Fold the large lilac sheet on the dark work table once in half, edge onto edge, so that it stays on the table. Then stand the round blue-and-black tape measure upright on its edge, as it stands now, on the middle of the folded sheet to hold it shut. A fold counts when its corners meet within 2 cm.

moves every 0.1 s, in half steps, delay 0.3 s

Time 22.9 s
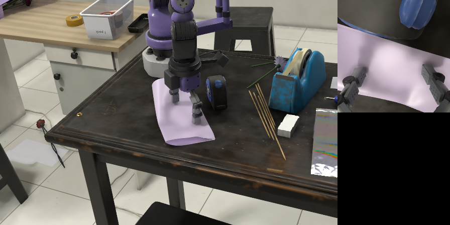C532 R496643477495600508548510413082

hold
hold
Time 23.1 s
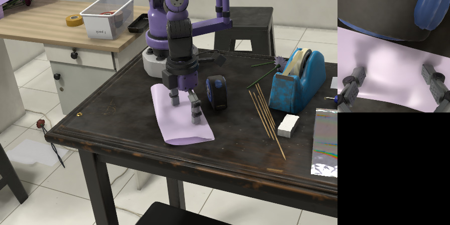C532 R496644477499600501547501412082

hold
R500496500489500494490
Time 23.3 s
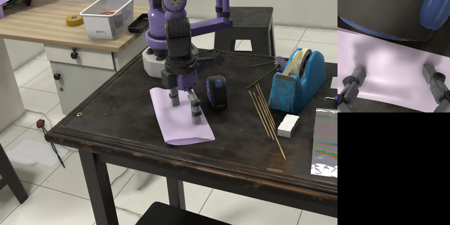C532 R496644477500600500548500412082

R500488502480500488490
R496482511481496491490
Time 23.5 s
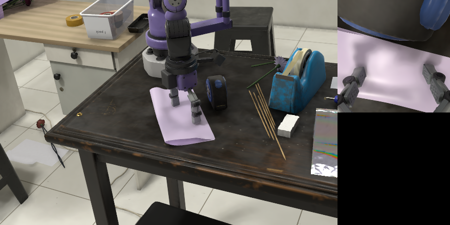C532 R496644477500600500548500412082

R490478521487492494500
R490482525493490495460
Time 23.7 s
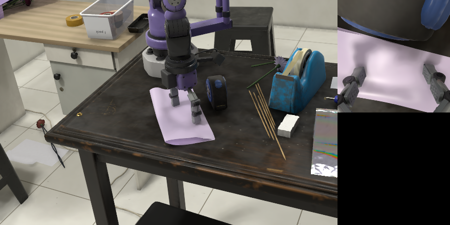C532 R496644477502600497548496412082

R487490526494486497460
R488498524498484498460
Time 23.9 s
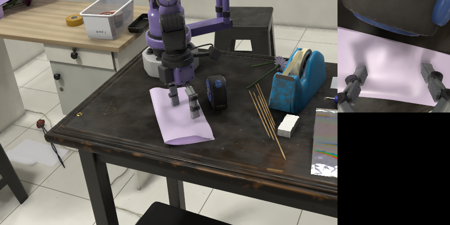C532 R495642479506599489549488413073

R488502520502484500469
R494504513509484506500
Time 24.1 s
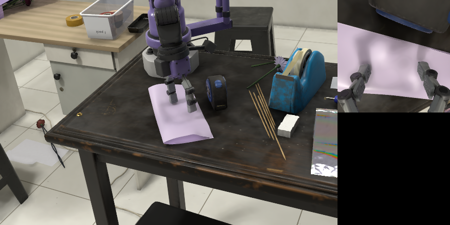C532 R494640481508599486551484416063

R499506504516488513515
R502506500523494518500
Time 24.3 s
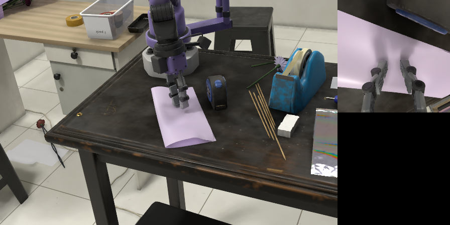C532 R493639484510598485556482419022

R500506498525498521535
R495502503525500521500
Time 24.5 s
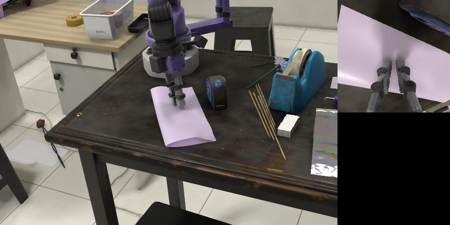C532 R492640486509599489562485423011

R490498508521502520540
R490500508518500515540
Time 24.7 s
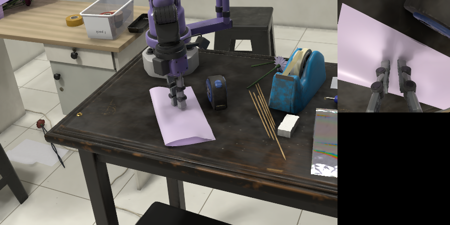C532 R492640486503600497564496423011

R490500508516500513527
R488500510512500510500
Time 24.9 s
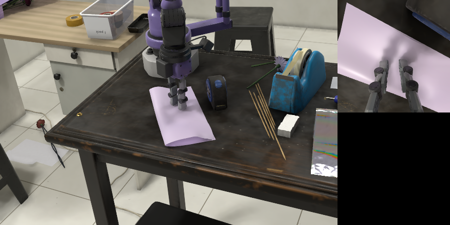C532 R492640486495600507564509424024

R488502510507500505509
R488504508504500503500
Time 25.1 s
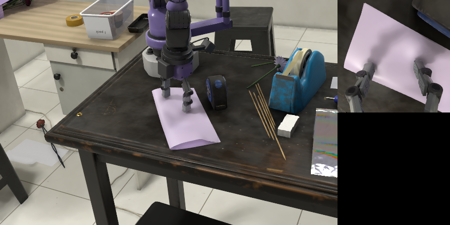C532 R491640487489598514563518425064

R490506508
R492508509496500497500
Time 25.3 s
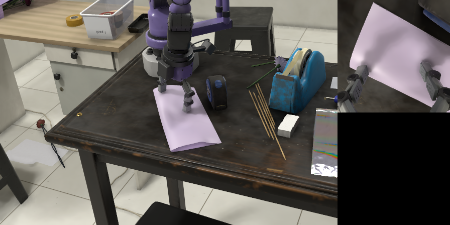C532 R489640488485597519562524426075

R495510507491500494500
R495512505486500489500
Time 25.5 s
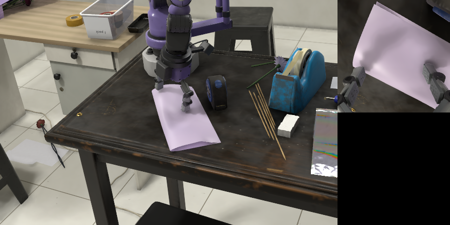C532 R488640489484597520562526426082

R497514504480500484500
R500514502481500482500
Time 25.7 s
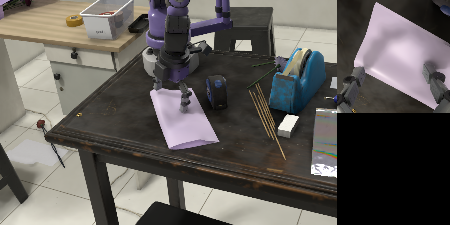C532 R487641490484597519562525426082

R500512500484500485500
R500508500490500490500
